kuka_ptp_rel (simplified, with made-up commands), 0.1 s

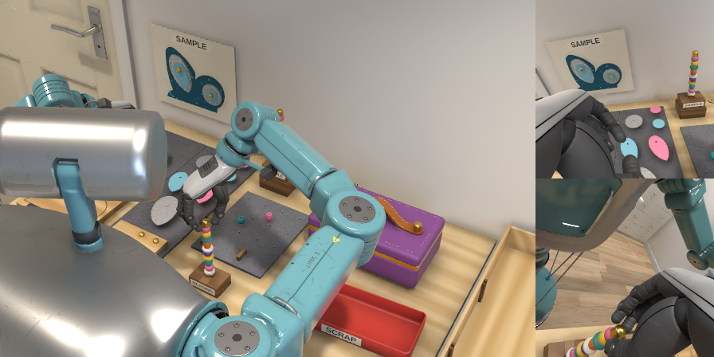R joints 100 7 -80 77 121 -85 -66, 428 59 173, 0 1 -100, -74 67 0, 17, tips 15 31 124, 24 63 125, 6 63 125. L joints 49 60 -12 127 62 -87 72, 512 281 220, 18 -47 -87, -94 -35 0, 10, tips 18 -29 106, 18 -65 108, 6 -44 74. Torso joints 227. Base. Camera -341 -551 1026, 68 41 -61, 52 -85 0

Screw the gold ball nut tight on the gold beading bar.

; hold
